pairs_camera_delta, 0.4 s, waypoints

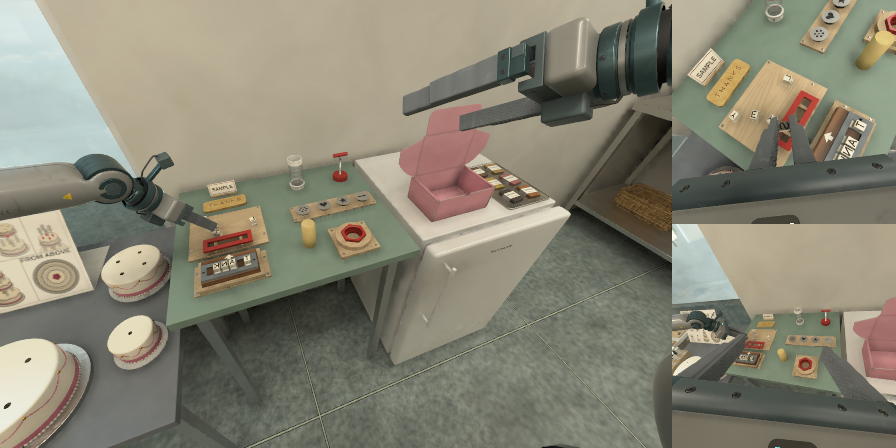R 154 -159 387, -59 -6 80, 81 -6 59, 128. L -340 -1 712, 28 31 91, 86 34 -38, 18. Base. Camera 575, 0 -74 -67

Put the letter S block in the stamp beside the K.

R: position x=+0 y=+0 z=+0 rotation rx=+0.0 ry=+0.1 rz=+0.0 | L: position x=+18 y=+53 z=-58 rotation rx=+0.2 ry=+18.5 rz=+16.6 grip=-3 | base forward=+0 left=+0 turn_left=+0.0
